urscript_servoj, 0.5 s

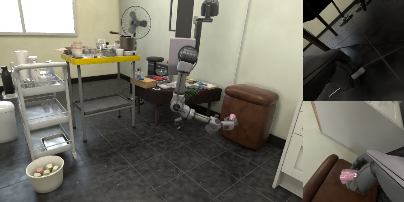R joints -12 -5 85 117 -35 -29, 440 -24 354, 40 91 10, 92 -39 -7, 32, tips 15 23 124, 23 70 125, 5 70 124, -12 43 55, -28 40 51. L joints -7 6 27 -19 -52 158, 52 415 16, -1 -2 -100, 80 -59 0, 27, tips 15 -26 124, 22 -68 125, 5 -68 126, -11 -40 67, -27 -38 59. Torso joints 19. Base. Camera -29 -1548 1009, -11 93 -34, 99 13 4
servoj([-0.2151, -0.0809, 1.4816, 2.0359, -0.6047, -0.4996]) # right
rq_move(169) # right
set_thumb([0.015, 0.023, 0.124]) # right
set_index([0.023, 0.070, 0.125]) # right
set_middle([0.005, 0.070, 0.124]) # right
set_ring([-0.012, 0.043, 0.055]) # right
set_little([-0.028, 0.040, 0.051]) # right
servoj([-0.1143, 0.1004, 0.4639, -0.3303, -0.9150, 2.7610]) # left
rq_move(183) # left
set_thumb([0.015, -0.026, 0.124]) # left
set_index([0.022, -0.068, 0.125]) # left
set_middle([0.005, -0.068, 0.126]) # left
set_ring([-0.011, -0.040, 0.067]) # left
set_little([-0.027, -0.038, 0.059]) # left
set_torso([0.019])
set_base([0.000, 0.000, 0.0000])

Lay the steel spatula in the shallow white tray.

servoj([-0.2150, -0.0791, 1.4866, 2.0311, -0.6035, -0.4921]) # right
rq_move(209) # right
set_thumb([0.018, 0.050, 0.116]) # right
set_index([0.023, 0.057, 0.121]) # right
set_middle([0.004, 0.057, 0.120]) # right
servoj([-0.0505, 0.0962, 0.3260, -0.3594, -0.8461, 2.7948]) # left
rq_move(189) # left
set_thumb([0.015, -0.029, 0.123]) # left
set_index([0.022, -0.066, 0.125]) # left
set_middle([0.005, -0.065, 0.125]) # left
set_ring([-0.011, -0.040, 0.065]) # left
set_torso([0.018])
set_base([0.000, 0.000, 0.0001])
